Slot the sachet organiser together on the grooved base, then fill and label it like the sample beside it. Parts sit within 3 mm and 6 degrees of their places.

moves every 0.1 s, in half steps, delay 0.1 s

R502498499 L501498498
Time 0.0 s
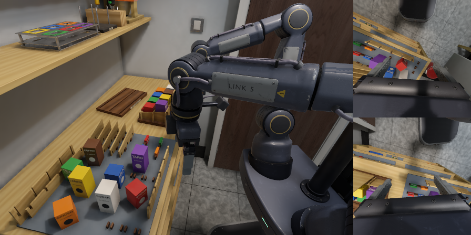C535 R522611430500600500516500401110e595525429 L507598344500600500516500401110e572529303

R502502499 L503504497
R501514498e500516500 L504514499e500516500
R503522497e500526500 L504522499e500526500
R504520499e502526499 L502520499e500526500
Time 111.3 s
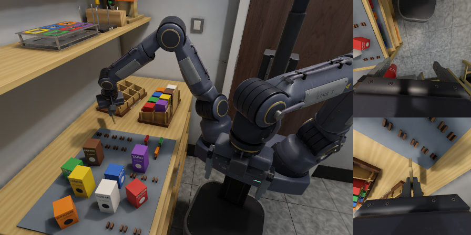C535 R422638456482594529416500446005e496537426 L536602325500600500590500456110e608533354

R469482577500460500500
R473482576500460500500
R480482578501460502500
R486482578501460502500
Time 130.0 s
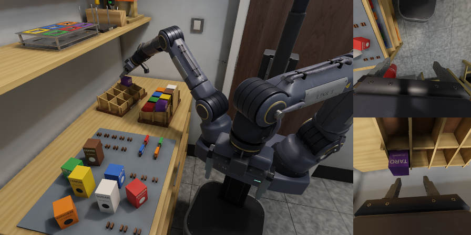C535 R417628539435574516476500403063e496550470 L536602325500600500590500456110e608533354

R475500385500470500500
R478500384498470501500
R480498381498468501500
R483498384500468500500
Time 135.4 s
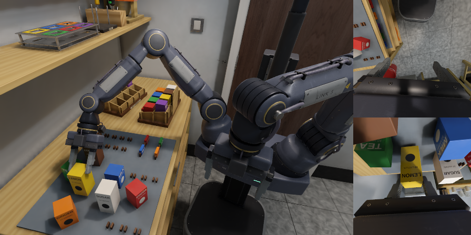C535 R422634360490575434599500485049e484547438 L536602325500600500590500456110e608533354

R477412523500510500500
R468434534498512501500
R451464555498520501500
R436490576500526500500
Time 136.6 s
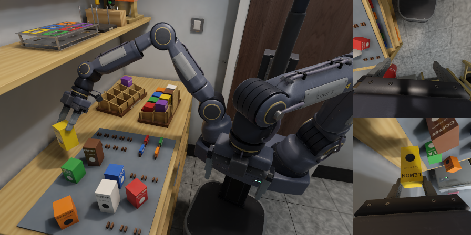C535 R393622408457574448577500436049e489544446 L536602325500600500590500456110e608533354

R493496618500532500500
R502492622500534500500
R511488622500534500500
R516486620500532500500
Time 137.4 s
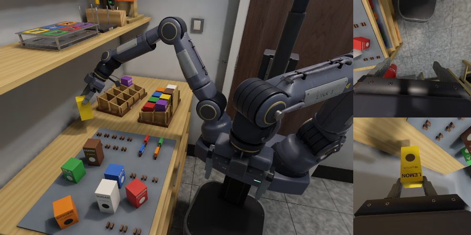C535 R396619454439575472542500409049e499538450 L536602325500600500590500456110e608533354

R536486615500532500500
R538486616500532500500
R538488616500532500500
R539488618500534500500
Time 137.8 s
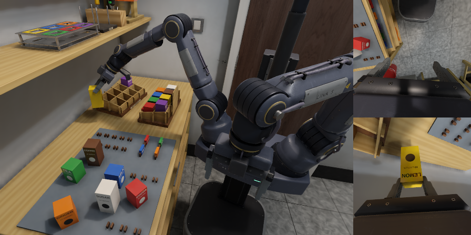C535 R403617478435574487520500402049e502537451 L536602325500600500590500456110e608533354

R537492619500534500500
R537492619500534500500
R535492621500534500500
R531492620501534502500e493514529
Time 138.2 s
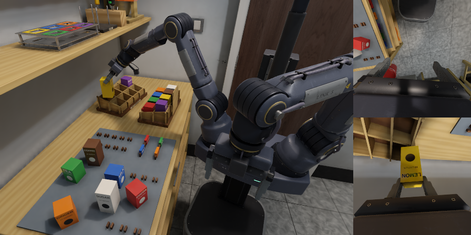C535 R410615502433575502496500400049e501538454 L536602325500600500590500456110e608533354

R527494621502532501500
R524494616502532499500
R515496602500528500500
R511502584500524500500
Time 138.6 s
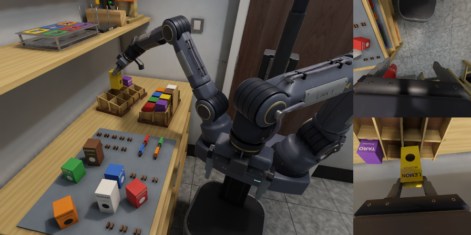C535 R415614529436575519471500404049e498543461 L536602325500600500590500456110e608533354

R507514554500516500500
R504522530
R503516512501502502500
hold
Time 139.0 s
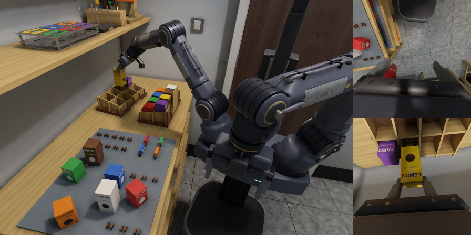C535 R415618537438575524465500407049e496546464 L536602325500600500590500456110e608533354

hold
hold
hold
hold
R499518498
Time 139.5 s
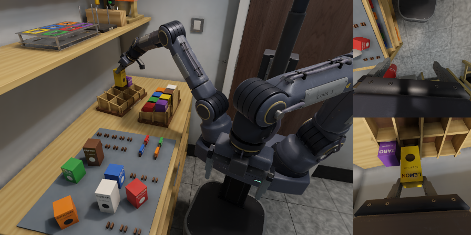C535 R415618537438574524464500407049e496546464 L536602325500600500590500456110e608533354

R499540496
R499560496
R502566499
R502560499
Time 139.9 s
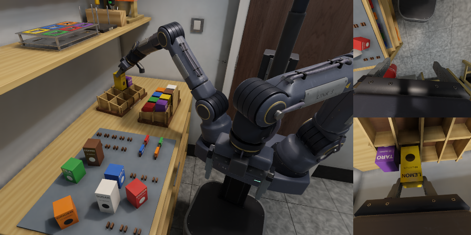C535 R415629536437574524464500407049e494550467 L536602325500600500590500456110e608533354

R504548501
R504534501
R504526499
R502512499
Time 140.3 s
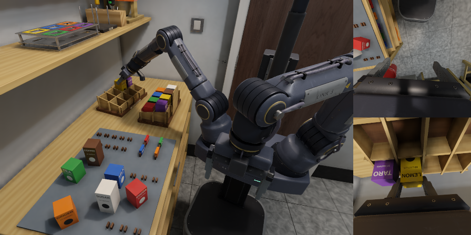C535 R415637537437574524464500407049e493552470 L536602325500600500590500456110e608533354

R502502499
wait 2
R502498499500500500510
R502498499500500500507
hold
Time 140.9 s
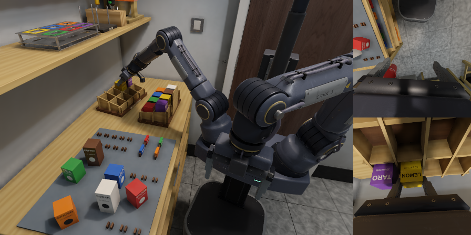C535 R415638536438574524464500407049e493553470 L536602325500600500590500456110e608533354

hold
hold
hold
R502484501
R502460501
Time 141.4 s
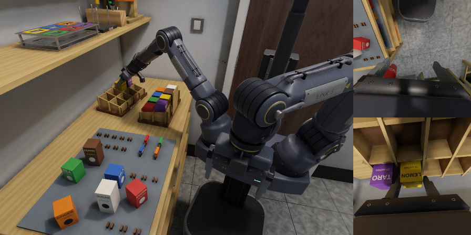C535 R415638536438574524464500407056e493552470 L536602325500600500590500456110e608533354

R499446490500498500507
R493448475500494500500
R482466451500486500500
R472484421500478500500
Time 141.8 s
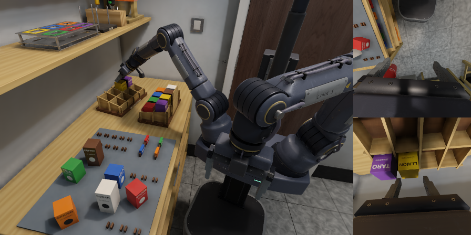C535 R414628533437574522467500406056e494548465 L536602325500600500590500456110e608533354

R466494397500472500500
R467498389500470500500
R468500384500470500500
R472500381498470501500
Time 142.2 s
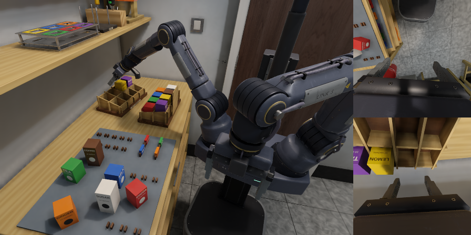C535 R407627512434575510486501401063e496544460 L536602325500600500590500456110e608533354

R475500380498470501500
R480498381500468500500
R484500382500468500500
R489500378500468500500
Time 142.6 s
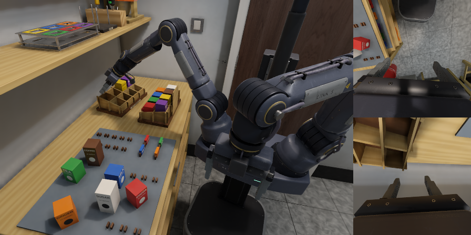C535 R401628487434575495508500400063e497541456 L536602325500600500590500456110e608533354

R494500379500470500500
R498498378500470500500
R503498381498470501500
R506500380498468501500
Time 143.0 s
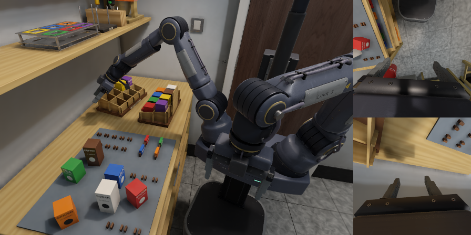C535 R400628462436575481530501405063e498539452 L536602325500600500590500456110e608533354

R513500380500468500500
R517498379500468500500
R522498378500470500500
R525500381498470501500
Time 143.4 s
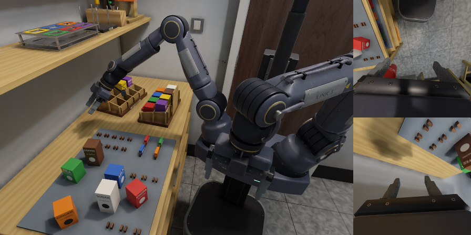C535 R402628437442575467550501414063e499538449 L536602325500600500590500456110e608533354

R530498382498468501500
R536498389500470500500
R540498388500470500500
R544500388500470500500
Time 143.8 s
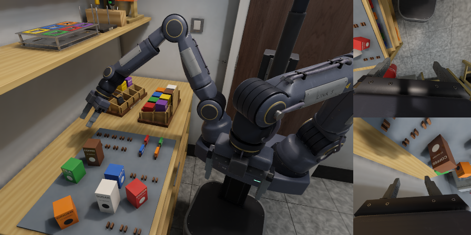C535 R409629412451575455568501427063e499537446 L536602325500600500590500456110e608533354

R550500387500468500500
R553500392499470498500
R558498393498468499500
R560498394498468501500
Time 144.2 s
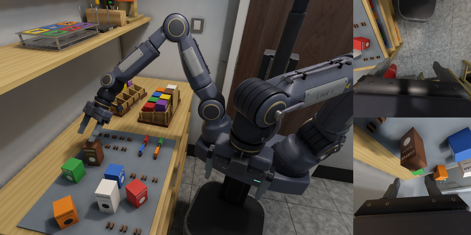C535 R419629389462575445582500443063e498537444 L536602325500600500590500456110e608533354

R565498397500468500500
R568500399500470500500
R571500402500470500500
R573498403500470500500
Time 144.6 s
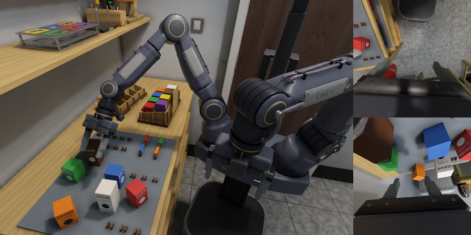C535 R434630365477575437594500465063e496538440 L536602325500600500590500456110e608533354

R573498410500470500500
R564502424498474501500
R551508443498480501500
R534516466500488500500
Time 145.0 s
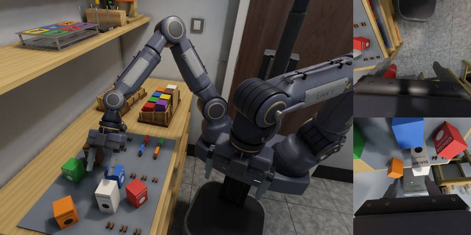C535 R447630349489574434599500484063e493540436 L536602325500600500590500456110e608533354

R520516482500494500500
hold
hold
hold
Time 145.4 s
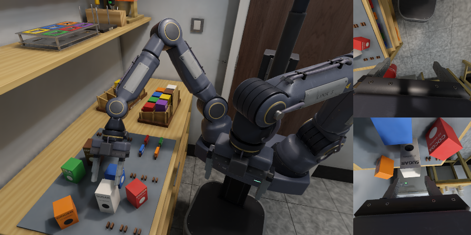C535 R449633346491574434599500486063e491541435 L536602325500600500590500456110e608533354

hold
R501520502e481516505
R501542504
R501548504
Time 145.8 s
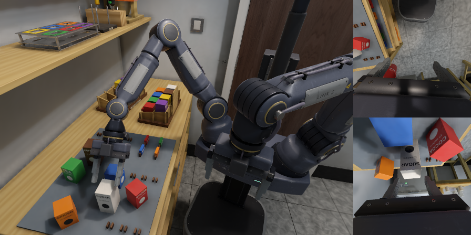C535 R449637347491574434599500486063e488543436 L536602325500600500590500456110e608533354

R502536501500500500496
R504520501
hold
R502500501
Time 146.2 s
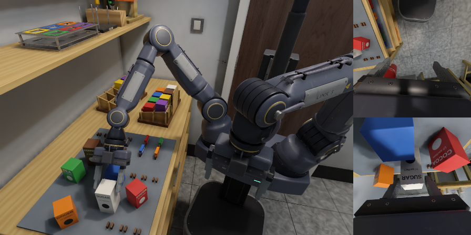C535 R449642347491574434599500486059e484546436 L536602325500600500590500456110e608533354

R502500501500500500496
hold
R502496501500500500496
hold
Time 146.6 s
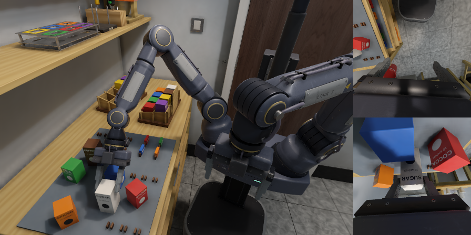C535 R449642347491575434599500486051e484546436 L536602325500600500590500456110e608533354

R502498501500500500496
hold
hold
R502472499500500500496
R499446502500502500500
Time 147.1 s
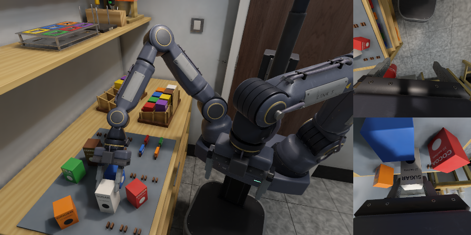C535 R449642347491575434599500486049e485546436 L536602325500600500590500456110e608533354

R485426514499506502500
R467422530498514501500
R447424548500520500500
R434432562500526500500
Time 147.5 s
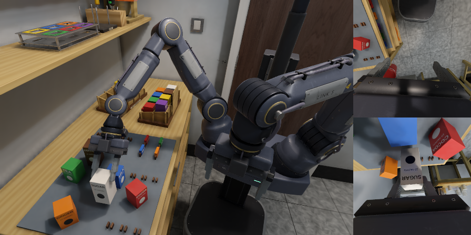C535 R444628351487574434598500480049e495538438 L536602325500600500590500456110e608533354

R425442573500530500500
R420456580500534500500
R422466586501534502500
R423470592501536502500
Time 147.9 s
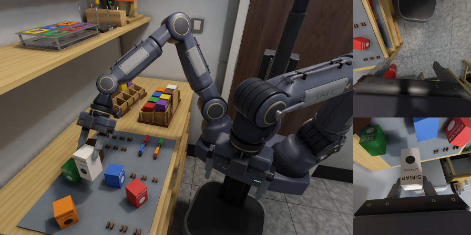C535 R426617368471575440590500456049e501535440 L536602325500600500590500456110e608533354

R428474594500536500500
R433482595500534500500
R435490603501534502500
R438496608501536502500
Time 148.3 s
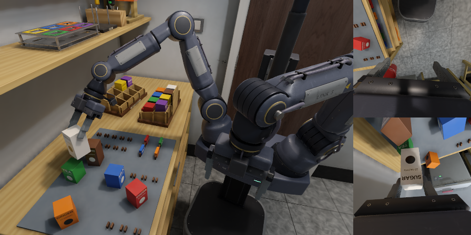C535 R412613385459575448578500438049e502535442 L536602325500600500590500456110e608533354

R447500608500536500500
R452504611500536500500
R458508613500534500500
R465512615500534500500
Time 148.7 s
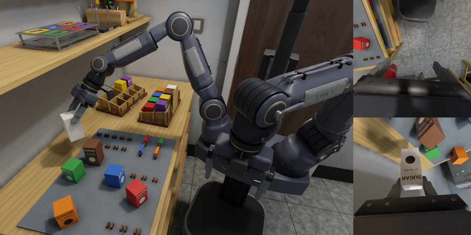C535 R400614408447575460560500420049e501535443 L536602325500600500590500456110e608533354

R472512616501536502500
R478510618501536502500
R485506618500534500500
R490504621502534499500
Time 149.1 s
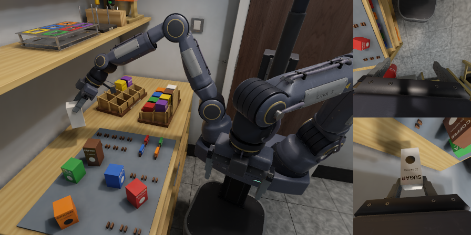C535 R394617432438574475538500407049e500537444 L536602325500600500590500456110e608533354

R495502624502536499500
R503500624500536500500
R509498622500536500500
R514496620501536502500
